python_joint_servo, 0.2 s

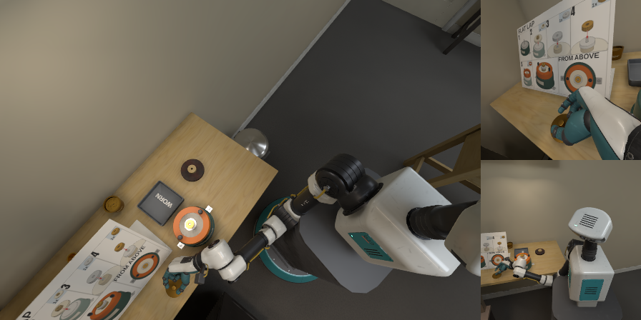R joints 15 -1 101 -17 -52 84, 605 -253 907, 72 38 -57, 47 -88 0, 15, tips 15 25 124, 15 68 125, 6 43 74, -10 40 66, -21 39 60. Torso joints 326. Base. Camera 351 -229 1792, -24 -26 -94, -77 63 2
arm.servo_j([0.268, -0.011, 1.762, -0.297, -0.916, 1.465])
arm.gripper.move(0.015)
arm.move_thumb(0.015, 0.025, 0.124)
arm.move_index(0.015, 0.068, 0.125)
arm.move_middle(0.006, 0.043, 0.074)
arm.move_ring(-0.010, 0.040, 0.066)
arm.move_little(-0.021, 0.039, 0.060)
torso.move(0.326)
base.move(0.000, 0.000, 0.000)

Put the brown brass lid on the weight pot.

arm.servo_j([0.263, -0.008, 1.761, -0.289, -0.911, 1.460])
arm.gripper.move(0.016)
arm.move_index(0.015, 0.069, 0.126)
arm.move_little(-0.021, 0.039, 0.059)
